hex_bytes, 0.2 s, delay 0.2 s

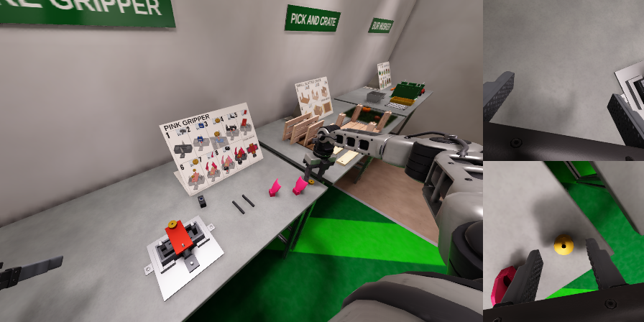R 311 484 510, 0 100 0, 98 0 20, 51. L -426 350 121, -6 81 58, 100 0 9, 110. Base. Camera 525, 0 61 79, 100 0 0

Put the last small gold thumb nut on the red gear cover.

802801863800800800883800800800800800800000800800800
